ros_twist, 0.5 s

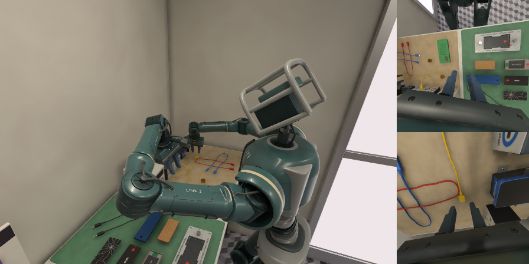R 585 -320 65, 11 -32 -94, 95 31 0, 32. L 373 159 287, -18 -25 -95, 2 97 -26, 28. Base. Camera -66 693 775, 48 -76 -43, -84 -54 3

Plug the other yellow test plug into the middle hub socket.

right_twist: {linear: {x: 0.013, y: -0.032, z: -0.067}, angular: {x: 0.00, y: 0.00, z: -0.09}}
right_gripper: {position: 0.032}
left_twist: {linear: {x: 0.000, y: 0.000, z: 0.000}, angular: {x: 0.00, y: 0.00, z: 0.00}}
left_gripper: {position: 0.028}
cmd_vel: {linear: {x: 0.000, y: 0.000}, angular: {z: 0.000}}
